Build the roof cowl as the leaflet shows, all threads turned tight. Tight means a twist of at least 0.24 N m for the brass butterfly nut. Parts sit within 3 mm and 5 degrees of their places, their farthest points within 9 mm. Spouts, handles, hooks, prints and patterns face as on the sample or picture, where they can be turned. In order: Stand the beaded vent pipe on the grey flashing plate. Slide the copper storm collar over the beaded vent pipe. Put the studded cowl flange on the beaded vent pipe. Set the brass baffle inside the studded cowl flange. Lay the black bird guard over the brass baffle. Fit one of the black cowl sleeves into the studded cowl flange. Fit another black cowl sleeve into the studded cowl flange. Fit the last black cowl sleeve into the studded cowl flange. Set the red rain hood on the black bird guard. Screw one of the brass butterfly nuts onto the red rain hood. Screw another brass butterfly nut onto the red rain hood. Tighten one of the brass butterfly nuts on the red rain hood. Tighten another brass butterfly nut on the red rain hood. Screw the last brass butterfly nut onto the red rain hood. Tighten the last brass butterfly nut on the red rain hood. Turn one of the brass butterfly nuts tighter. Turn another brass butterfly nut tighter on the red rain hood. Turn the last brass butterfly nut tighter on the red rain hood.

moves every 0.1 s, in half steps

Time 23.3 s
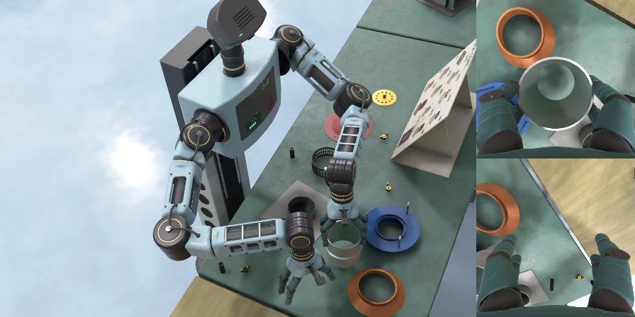C547 R503833437504600494411500454112t519434632i519566631m481566631r481434631e425786448 L531843478500595469400501503087t519551631i519448632m481450632r481551632e548801570

L454462576500510500500t499480501i500533499r500466498
L445480591502512500500e525522547
L437494602502512500500i500532499m500534497r500465497
L435500608502512500500
L435502608502512500500
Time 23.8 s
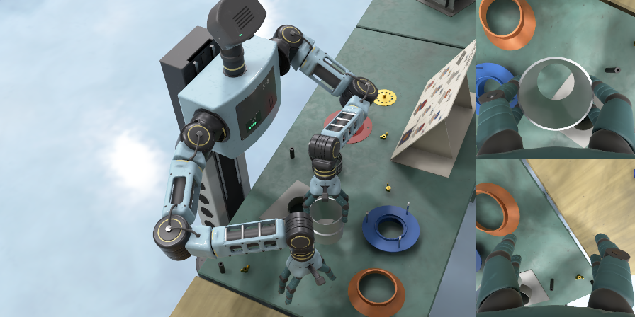C547 R503833438504600494411500454112t519434632i519566631m481566631r481434631e425786448 L520838496498595469401501511087t519551631i519448632m481450632r481551632e554805580

L435502608504512500500m500533498r500466498
L437502602504512500500
L442502595504512500500e504520537
L452502578504510500500
L464500559502508500500
